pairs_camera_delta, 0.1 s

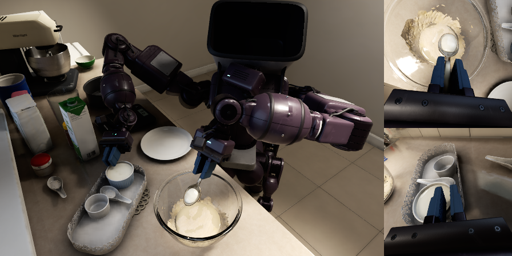R -267 105 869, -13 77 -62, -97 3 24, 11. L 28 113 700, -32 92 23, -76 -39 52, 15. Camera 680, -1 -80 -60

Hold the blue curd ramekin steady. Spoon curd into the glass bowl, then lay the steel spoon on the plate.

R: position x=+0 y=+3 z=+2 rotation rx=+0.4 ry=-0.1 rz=-0.1 grip=-1 | L: position x=-5 y=+13 z=-7 rotation rx=+10.5 ry=+5.4 rz=-7.2 grip=-15
